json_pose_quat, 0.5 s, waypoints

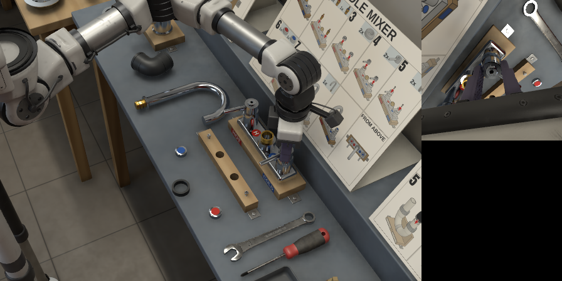R 714 -255 112, 0 0 -100, -58 -82 0, 30. Base. Camera 214 -896 1108, 29 57 -77, 90 -45 0
{"arm": {"position": [0.714, -0.255, 0.112], "rotation": [0.001, -0.953, 0.302, 0.002], "gripper": 0.030}, "base": [0.000, 0.000, 0.000]}

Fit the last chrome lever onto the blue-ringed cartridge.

{"arm": {"position": [0.714, -0.255, 0.113], "rotation": [0.002, -0.954, 0.298, 0.004], "gripper": 0.000}, "base": [-0.001, 0.000, 0.001]}
